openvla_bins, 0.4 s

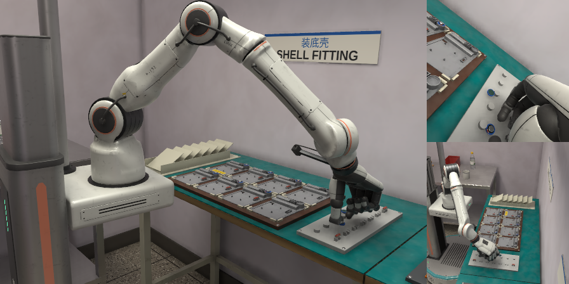R 360 219 1042, -2 97 23, 74 -14 66, 16, tips 24 40 155, 24 93 157, 9 62 105, -14 57 94, -30 55 85. Base. Camera 456, 2 -97 -23

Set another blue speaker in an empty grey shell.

127 129 128 128 128 128 20 128 133 128 129 123 128 128 128 128 128 128 128 128 128 128 128 128 128
